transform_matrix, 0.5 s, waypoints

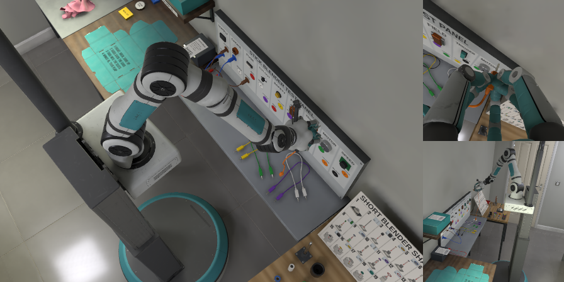R 543 -325 462, 75 -8 -66, -31 -92 -23, 7, tips 0 -11 141, 7 -3 139, 5 8 140, -5 13 143, -12 -9 143. Base. Camera -69 -649 1692, 25 38 -89, 75 -66 -7
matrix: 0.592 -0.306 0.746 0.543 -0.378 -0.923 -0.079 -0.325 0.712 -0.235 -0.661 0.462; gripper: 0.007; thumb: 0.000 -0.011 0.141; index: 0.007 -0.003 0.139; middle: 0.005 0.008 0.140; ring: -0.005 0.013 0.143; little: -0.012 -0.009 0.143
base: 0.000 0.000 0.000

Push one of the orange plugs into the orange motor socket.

matrix: 0.590 -0.310 0.746 0.535 -0.378 -0.922 -0.084 -0.408 0.714 -0.232 -0.661 0.417; gripper: 0.000; thumb: 0.000 -0.001 0.134; index: -0.007 0.002 0.128; middle: -0.004 -0.006 0.128; ring: -0.001 -0.010 0.128; little: 0.008 0.009 0.124
